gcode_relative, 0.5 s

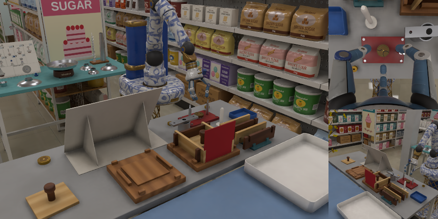R 503 -7 133, 42 0 -91, -45 -87 -21, 64, tips 0 -40 147, 35 20 146, -34 20 146. Base. Camera 1604 -944 700, -76 50 -41, 55 83 -1

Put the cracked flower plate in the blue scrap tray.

G91 G1 X-0.4 Y-0.5 Z-4.6 A0.1 B0.6 C0.0 S63.8
